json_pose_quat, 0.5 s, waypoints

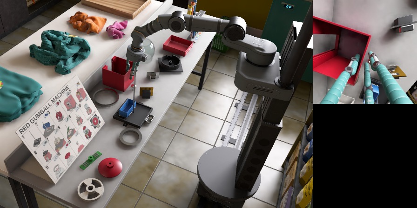R 742 -47 88, 14 -2 -99, -63 -77 -7, 34. Base. Camera 278 1509 1362, 13 -72 -68, -96 -25 8
{"arm": {"position": [0.742, -0.047, 0.088], "rotation": [0.013, -0.939, 0.337, -0.069], "gripper": 0.034}, "base": [0.000, 0.000, 0.000]}

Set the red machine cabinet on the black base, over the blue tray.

{"arm": {"position": [0.744, -0.047, 0.082], "rotation": [0.010, -0.939, 0.337, -0.074], "gripper": 0.000}}
